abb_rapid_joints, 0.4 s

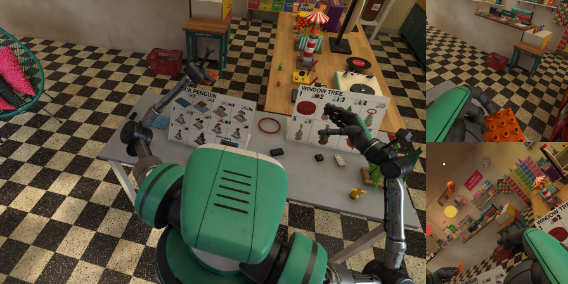R joints 58 52 -11 115 -77 52 -113, 493 -117 441, -10 99 -11, 99 11 9, 96, tips 15 -12 123, 21 106 124, 4 106 125, -13 107 122, -28 104 102. L joints 81 64 -33 107 42 -97 105, 596 390 359, 67 -23 -71, -32 -95 0, 35, tips 16 -12 113, 16 -81 113, 6 -43 68, -10 -41 60, -20 -37 56. Torso joints 191. Base. Camera -141 -93 929, 56 35 -75, 54 -84 1
T_ROB_R: MoveAbsJ [58.2,51.7,-10.8,115.2,-77.3,52.0,-113.1], vmax, fine, tool0;
T_ROB_R: g_MoveTo 96.0;
T_ROB_R: Set_thumb [15.0,-12.0,123.1];
T_ROB_R: Set_index [21.1,105.6,124.2];
T_ROB_R: Set_middle [4.0,106.3,125.3];
T_ROB_R: Set_ring [-12.5,106.7,121.6];
T_ROB_R: Set_little [-28.1,104.4,102.2];
T_ROB_L: MoveAbsJ [81.0,63.9,-33.4,106.6,42.4,-96.6,105.2], vmax, fine, tool0;
T_ROB_L: g_MoveTo 34.7;
T_ROB_L: Set_thumb [15.6,-12.3,112.6];
T_ROB_L: Set_index [15.9,-80.7,113.4];
T_ROB_L: Set_middle [6.4,-43.2,67.6];
T_ROB_L: Set_ring [-9.6,-41.0,60.3];
T_ROB_L: Set_little [-19.7,-37.4,55.7];
Set_torso [190.9];
Set_base [0.0,0.0,0.0];

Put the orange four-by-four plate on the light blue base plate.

T_ROB_R: MoveAbsJ [58.3,51.7,-10.8,115.2,-77.3,52.1,-113.0], vmax, fine, tool0;
T_ROB_L: MoveAbsJ [78.2,75.2,-30.2,102.7,48.1,-92.0,100.1], vmax, fine, tool0;
T_ROB_L: g_MoveTo 19.6;
T_ROB_L: Set_thumb [15.8,-19.1,111.3];
T_ROB_L: Set_index [16.5,-73.8,112.3];
T_ROB_L: Set_middle [6.4,-43.2,68.2];
T_ROB_L: Set_ring [-9.8,-41.1,60.3];
T_ROB_L: Set_little [-19.0,-37.3,55.8];
Set_base [0.1,-0.1,0.0];
